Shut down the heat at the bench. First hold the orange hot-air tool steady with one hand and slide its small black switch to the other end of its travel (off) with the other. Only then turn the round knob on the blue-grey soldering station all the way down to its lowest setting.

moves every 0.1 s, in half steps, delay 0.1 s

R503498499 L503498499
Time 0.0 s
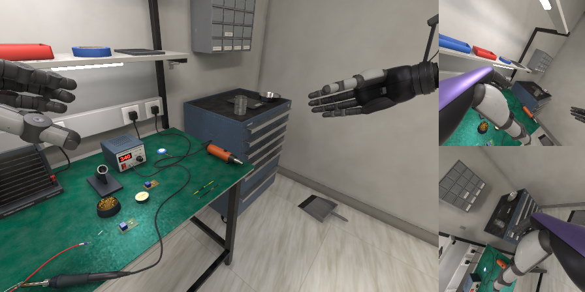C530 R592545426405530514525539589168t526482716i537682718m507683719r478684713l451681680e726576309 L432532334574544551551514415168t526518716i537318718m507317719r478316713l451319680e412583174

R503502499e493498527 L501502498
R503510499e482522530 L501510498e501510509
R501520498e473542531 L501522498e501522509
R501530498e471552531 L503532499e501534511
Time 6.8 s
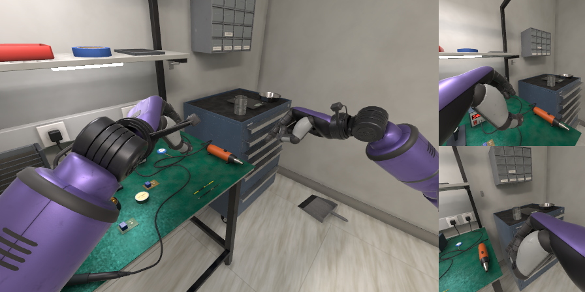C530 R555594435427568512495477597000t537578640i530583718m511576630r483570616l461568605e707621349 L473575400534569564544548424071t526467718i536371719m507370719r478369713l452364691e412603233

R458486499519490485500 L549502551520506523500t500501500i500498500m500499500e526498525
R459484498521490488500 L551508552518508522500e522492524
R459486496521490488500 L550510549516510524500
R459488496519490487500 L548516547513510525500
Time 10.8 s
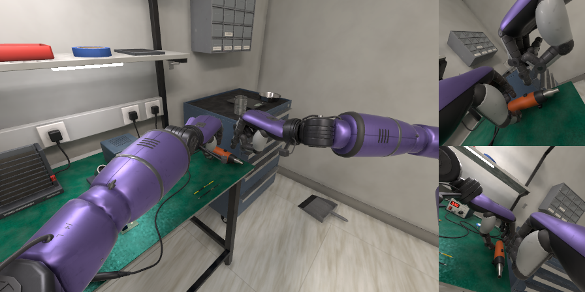C530 R520604435456582536448444564000t537578640i530583718m511576630r483570616l461568605e696570379 L498615448512585552474553419048t526455717i536382719m507381719r478383713l452378691e451566265

R502498501 Lt500497500i500504500m500499500r500505500l500505500
Li500504500m500498500r500505500l500505500
Lt500496500i500504500r500505500l500505500
Li500504500r500505500l500505500
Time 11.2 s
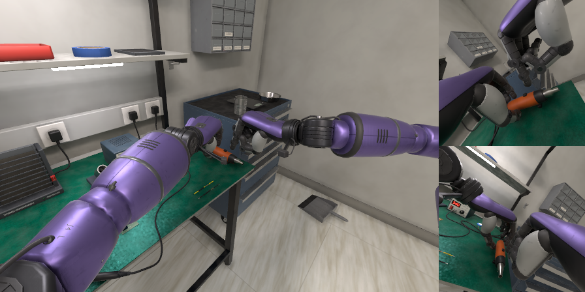C530 R520605435455582536448444564000t537578640i530583718m511576630r483570616l461568605e696569379 L498615448512584553473554420043t526452717i536386719m507381719r478389713l452384691e451567265

R503498499 Lt500502500i500504500r500505500l500506500
R498510499 Li500505500r500505500l500506500
R494522500500502500500 Lt500496499i500501499r500497500l500498500
R493522502 Lt501493499i500501499m500501500
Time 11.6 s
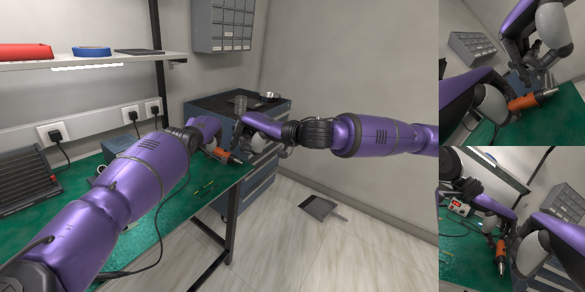C530 R519606435456582536448444564000t537578640i530583718m511576630r483570616l461568605e695568379 L498615448512584553473554420042t526453717i536390720m507381719r478394713l452391691e451567265

R494514505 Li500501499
R494504506
R494500506
R494496506
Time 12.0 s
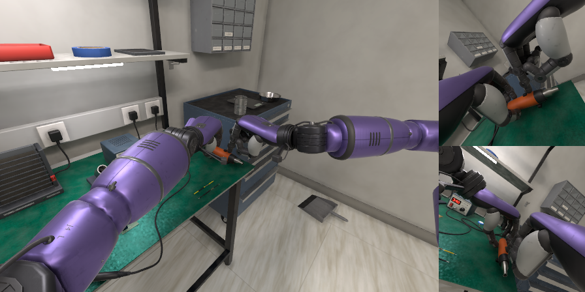C530 R517610437456582536448444564000t537578640i530583718m511576630r483570616l461568605e692562382 L498615448512584553473554420040t526450717i537389719m507380719r478389713l452386691e451567265

R495496509
R496496507e469460519
R496496505i500503501
Ri500502501
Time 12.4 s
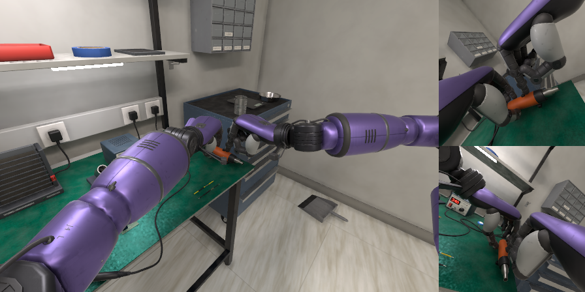C530 R515610438456582536448444565000t537577640i530582717m511576630r483570616l461568605e690558383 L498615448512584553473554420040t526450717i537389719m507380719r478389713l452386691e451567265

hold
R510494495
R516492488
R522482484
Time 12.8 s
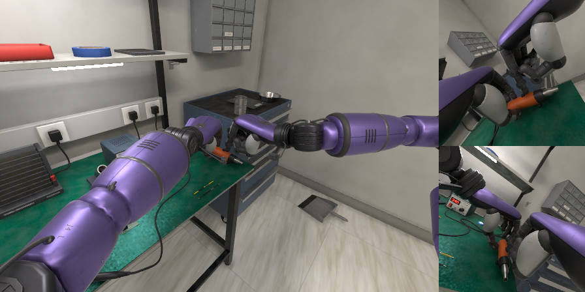C530 R516609437456582536448444565000t537578640i530584718m511576630r483570616l461568605e691561382 L498615448512584552473554420040t526450717i537389719m507380719r478389713l452386691e451567265

R522476484
R514484488
R506494495
hold
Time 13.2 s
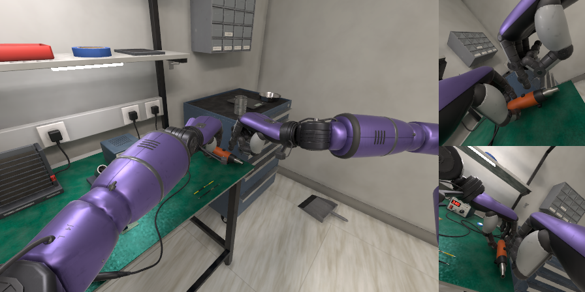C530 R519606435456582537449443564000t537578640i530584718m511576630r483570616l461568605e694566380 L498615448512584552473553420040t526450717i537389719m507380719r478389713l452386691e451567265

hold
Ll500499500
R503494499 Lt500504500i500494500m500496500r500492500l500492501
R499492497 Lt500518501i500482501m500488500r500484501l500480501
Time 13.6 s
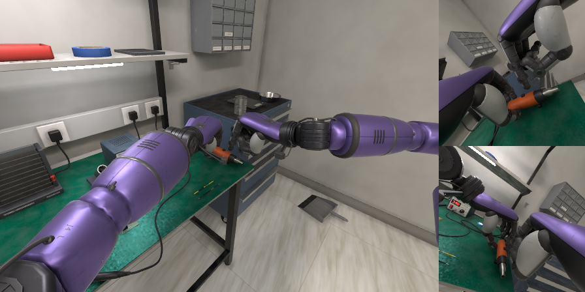C530 R518606435456582536448444564000t537578640i530584718m511576630r483570616l461568605e694566380 L498615448512584552473554420041t526451717i537388719m507380719r478388713l452384692e451567265

R497492497 L503494490t500527501i500472501m500482501r500476500l501479500
R495492496500498500500 L500478485t500528501i500476500m500482500l501479499
R492492498 L496464478t501528500r500483499l500485499
R489490496502498501500 L487448467t501522499e469476486
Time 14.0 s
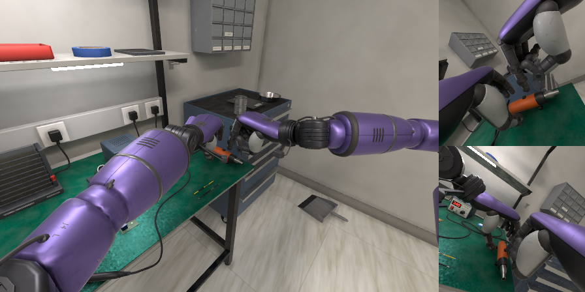C530 R517605435455582536448444564000t537578640i530584718m511576630r483570616l461568605e692562382 L498611447512584553473554420093t526478718i537358720m507359719r478362713l452356692e448564264

R485486493 L478430455t500507500
R480484491502498501500 L468420442498498499500t500496501
R472484489502496501500 L458424432496496499500t500492501e429486461
R464484489504496501500 L449434429495492496500e425498453
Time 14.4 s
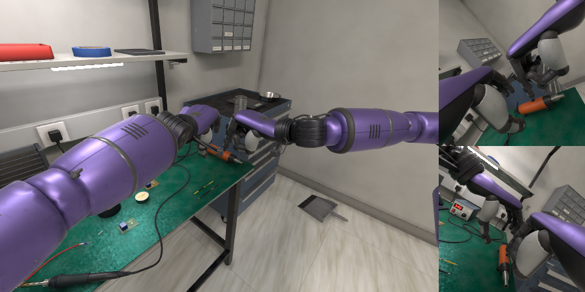C530 R512603434455582536447443563000t537578640i530584718m511576630r483570616l461568605e689557383 L492599438509583555472555421099t527483718i537358719m507358719r478356713l452353691e438553258

R458484487504496501500 L444448426492490491500e427500452
R453482483504494501500 L438456424494490494500e429494446
R447484481504494501500 L430468423494492498500e432492443
R441488479504494501500 L425480424495494503500e436492442
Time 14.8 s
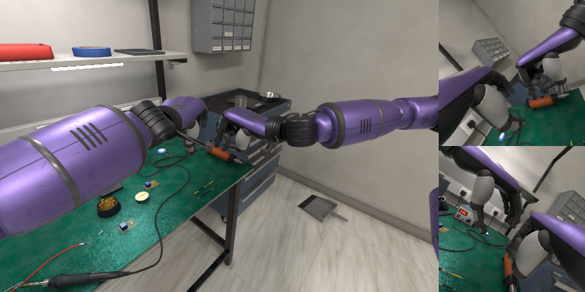C530 R502600431453581536445441559000t537578640i530584718m511576630r483570616l461568605e680544388 L480587422508583555482556419096t527479718i537357719m507357719r478356713l452353691e419549245

R438490478504494501500 L423488425494494505500e441492442
R436490478505494504500 L425490424494496505500e444490438
R434494477505492504500 L428496423492496504500
R429496478505492504500 L430500423491494501500
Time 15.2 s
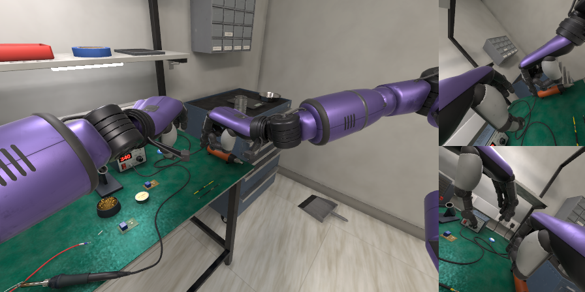C530 R487599426452580536443440556000t537578640i530584718m511576630r483570616l461568605e665531392 L463583406503582557486557419096t527479718i537357719m507357719r478356713l452353691e403550229

R426498477505492504500 L430504423490494499500e455490436
R422500480505492504500 L427506425490494499500e458484432
R421502479505492504500 L427506425491494501500e461486431
R418504480506490506500 L430504423493494502500
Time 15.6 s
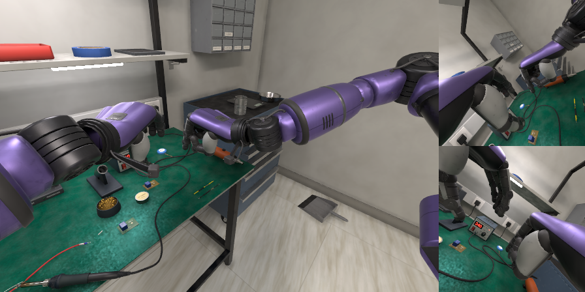C530 R470599422450579536440438551000t537578640i530584718m511576630r483570616l461568605e647523395 L447584389500582557492556418096t527479718i537357719m507357719r478356713l452353691e391551212

R417510484506490506500 L430508423491494501500
R417516491506492506500 L429508427492494500500e470492430
R420516496505492506500 L432506428494494500500e474492431
R430516503505492506500 L441504435494494500500e480496443
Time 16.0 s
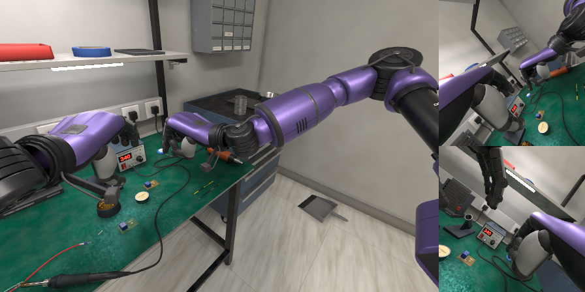C530 R449603419447577536437436544000t537578640i530584718m511576630r483570616l461568605e622521398 L429585370497582556497556417096t527479718i537357719m507357719r478356713l452353691e381553190

R444520512505492506500 L452504447494494500500e487494456
R464520516505494506500 L465504459494496500500
R476512516 L476498469494498500500
R491502508 L487498481
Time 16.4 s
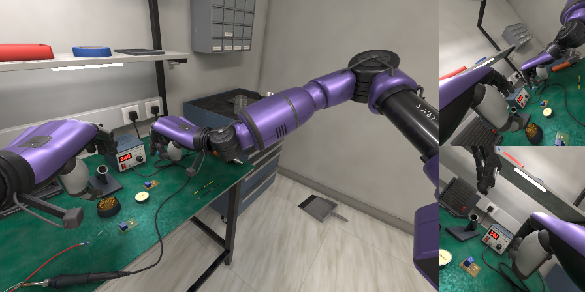C530 R439607421445576535436435540000t537578640i530584718m511576630r483570616l461568605e614523399 L421586362495583555500555417096t527479718i537358719m507357719r478356713l452353691e378554180

hold
R504498501
hold
hold
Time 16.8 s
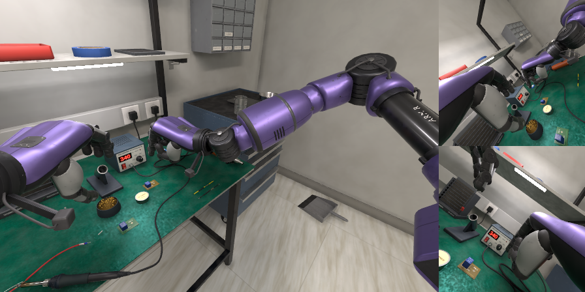C530 R438607422444575535437434540000t537578640i530584718m511576630r483570616l461568605e613526400 L420586360495584554500554416096t527479718i537357719m507357719r478356713l452353691e378552179

hold
hold
R500498500
hold
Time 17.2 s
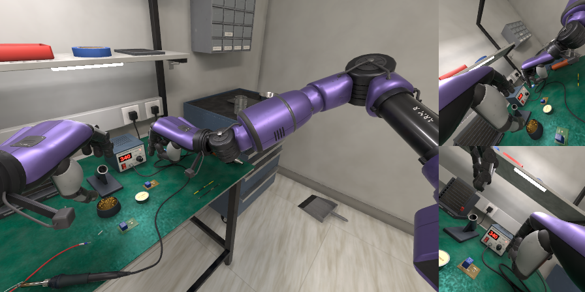C530 R438607422444575535437434540000t537578640i530584718m511576630r483570616l461568605e613526400 L420586360495584554500554416096t527479718i537357719m507357719r478356713l452353691e378552179

hold
R503496499
hold
R497500501
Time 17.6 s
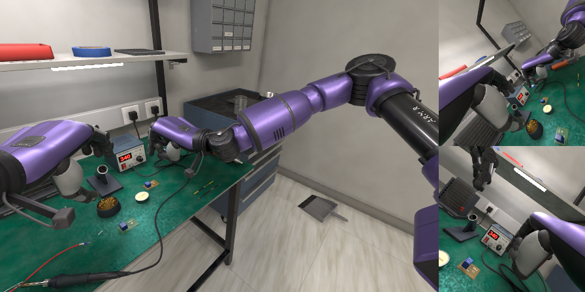C530 R438607422444575535437433540000t537578640i530584718m511576630r483570616l461568605e613526400 L420586360495584554500554416096t527479718i537357719m507357719r478356713l452353691e378552179

R487506507
R479510512
R475512513
R476510511501500503500
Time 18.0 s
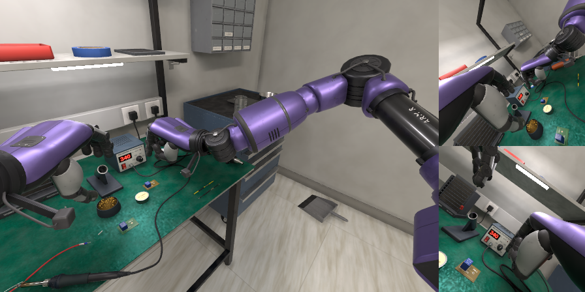C530 R433610425444575535436434540000t537578640i530584718m511576630r483570616l461568605e609527400 L420586360495584554500554416096t527479718i537357719m507357719r478356713l452353691e378552179

R481508509
R484508503
R489506496
R492502493
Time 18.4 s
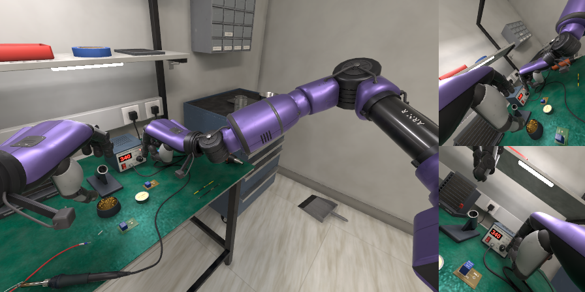C530 R429612426444575535437434540000t537578640i530584718m511576630r483570616l461568605e605529401 L420586360495584554500554416096t527479718i537357719m507357719r478356713l452353691e378552179

R493494489
R492492487i500498499
R488492484
R488498484i500497499
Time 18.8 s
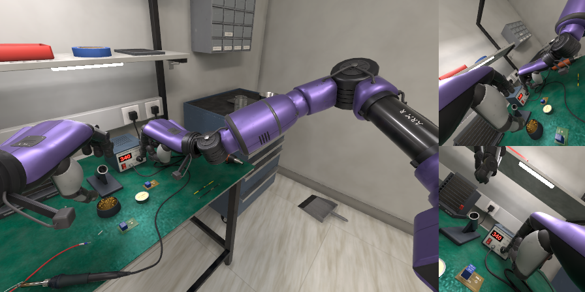C530 R428611424443574536438433540000t537578640i530584718m511576630r483570616l461568605e603529400 L420586360495584554500554416096t527479718i537357719m507357719r478356713l452353691e378552179

R490502486
R491504489i500496499
R493506489i500498499
R493508489i499500500
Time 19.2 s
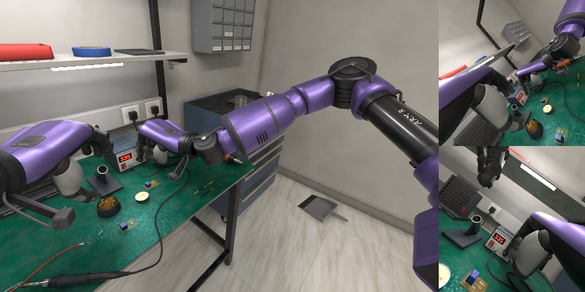C530 R426610423443574536437433540000t537578640i530583718m511576630r483570616l461568605e601528400 L420586360495584554500554416096t527479718i537357719m507357719r478356713l452353691e378552179

R495510490i500501500
R495512490
R494512492
R494514492i500502501
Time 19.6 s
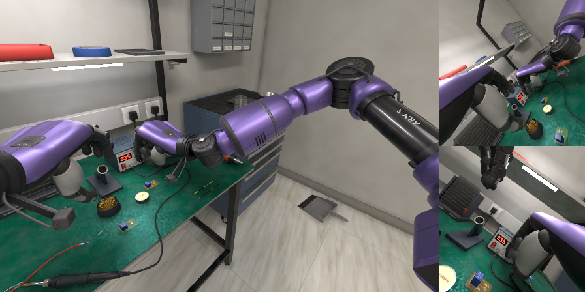C530 R424611420443574536438433540000t537578640i530585718m511576630r483570616l461568605e599529400 L420586360495584554500554416096t527479718i537357719m507357719r478356713l452353691e378552179

R494518492i499503501
R495512490i499500500
R500500485i500496498
R508484482i500497499 L503496499
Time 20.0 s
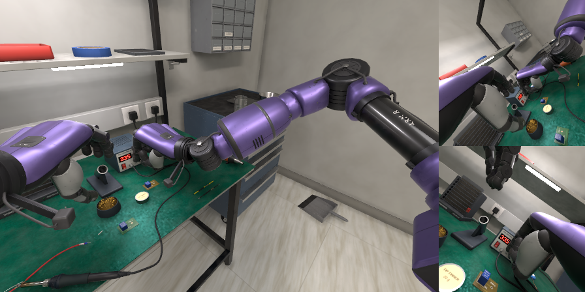C530 R423613418443574536437433540000t537578640i530585718m511576630r483570616l461568605e597530400 L420586360495584553500554416096t527479718i537357719m507357719r478356713l452353691e378552179

R519466481e499486496
R529462488i500503501e510480495
R536466499e520486498
R528476505e516496501
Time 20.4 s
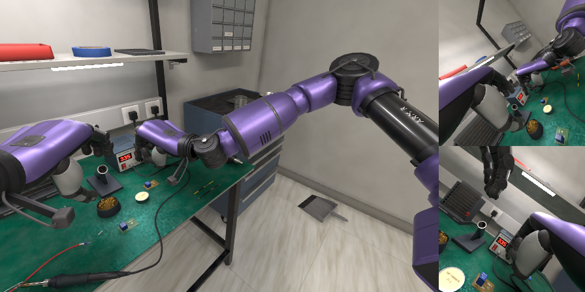C530 R428607415443574536438432539000t537577640i531582717m511576630r483570616l461568605e601526399 L420586360495584553500554416096t527479718i537357719m507357719r478356713l452353691e378552179

R513486504i499502501e497504501
Re479506500
hold
hold
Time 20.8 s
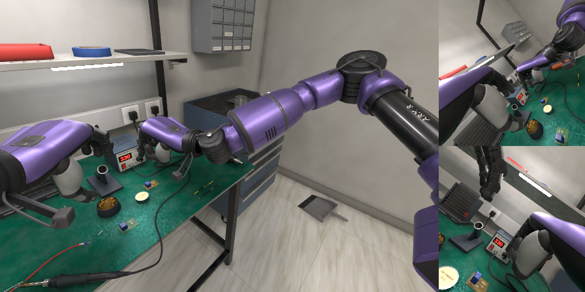C530 R430605416443574536437433540000t537578640i530584718m511576630r483570616l461568605e605524399 L420586360495584554500554416096t527479718i537357719m507357719r478356713l452353691e378552179

R518490491
R533480483
R550468476
R557462472
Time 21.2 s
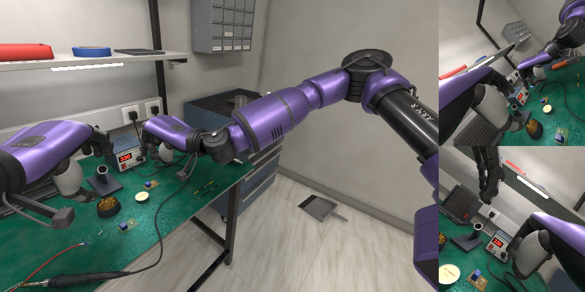C530 R436601413443574536438432539000t537578640i530584718m511576630r483570616l461568605e612522399 L420586360495584554500554416096t527479718i537357719m507357719r478356713l452353691e378552179

R558456470
R555450473
R549452478e531472487
R540456481e523472486
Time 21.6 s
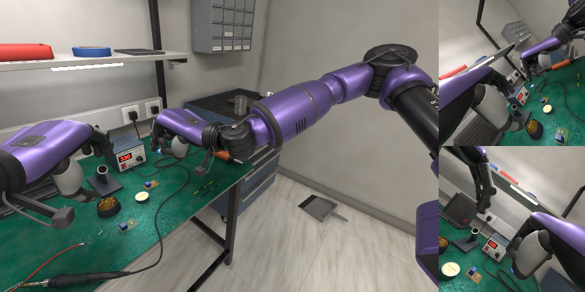C530 R448591407442573536438432539000t537578640i530584718m511576630r483570616l461568605e625518397 L420586360495584553500553416096t527479718i537357719m507357719r478356713l452353691e378552179

R528466484
R520474490
R512484495501500498500
R505492497
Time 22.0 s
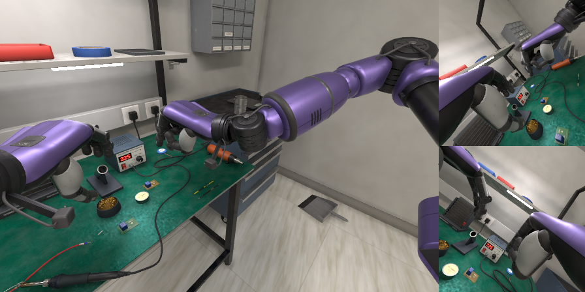C530 R453586405443574536438432539000t537578640i530584718m511576630r483570616l461568605e630514395 L420586360495584553500554416096t527479718i537357719m507357719r478356713l452353691e378552179

hold
hold
hold
hold
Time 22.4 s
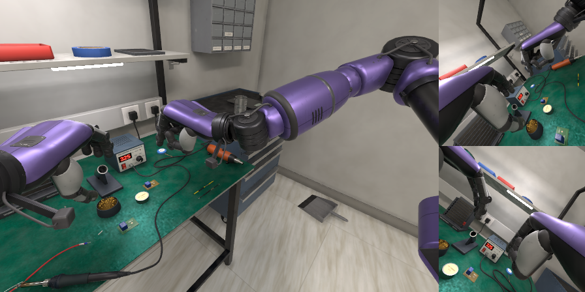C530 R453586405443574536437433539000t537578640i530584718m511576630r483570616l461568605e630514395 L420586360495584554500554416096t527479718i537357719m507357719r478356713l452353691e378552179

hold
hold
hold
hold
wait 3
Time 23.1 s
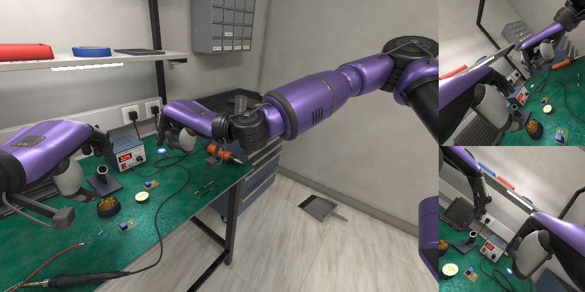C530 R453586405443574536437433539000t537578640i530584718m511576630r483570616l461568605e630514395 L420586360495584554500554416096t527479718i537357719m507357719r478356713l452353691e378552179

hold
hold
hold
hold
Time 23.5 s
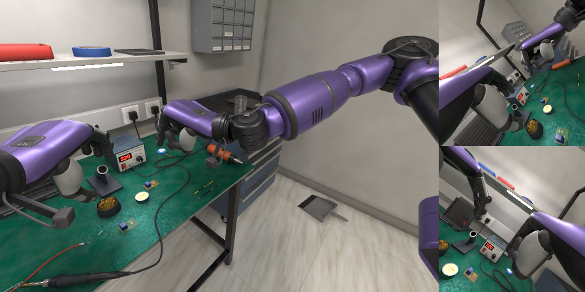C530 R453586405443574536437433539000t537578640i530584718m511576630r483570616l461568605e630514395 L420586360495584554500554416096t527479718i537357719m507357719r478356713l452353691e378552179

done
